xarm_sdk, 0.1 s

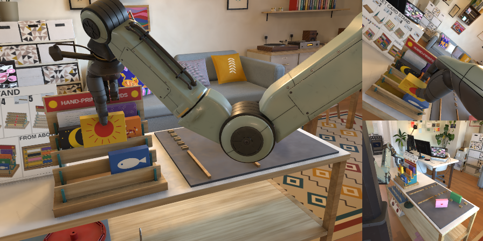R 716 -192 237, 2 -1 -100, 41 -91 1, 8, tips 20 37 149, 21 74 150, 8 54 75, -13 52 67. Base. Camera 463 467 469, 8 -93 -35, -100 -7 -4
arm.set_servo_cartesian([716.2, -191.9, 237.3, 179.3, -0.8, 24.0])
arm.set_gripper_position(59)
arm.move_thumb(20.2, 37.0, 148.8)
arm.move_index(21.3, 74.1, 150.4)
arm.move_middle(8.3, 54.2, 75.4)
arm.move_ring(-13.5, 51.9, 67.3)
base.move(0.0, 0.0, 0.0)

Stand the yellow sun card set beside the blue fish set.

arm.set_servo_cartesian([758.8, -175.2, 230.1, 180.3, 0.1, 24.0])
arm.set_gripper_position(0)
arm.move_thumb(23.3, 56.9, 142.8)
arm.move_index(24.3, 54.3, 143.3)
arm.move_middle(8.2, 54.2, 75.4)
arm.move_ring(-13.5, 52.0, 67.3)
base.move(-0.2, 0.0, 0.0)
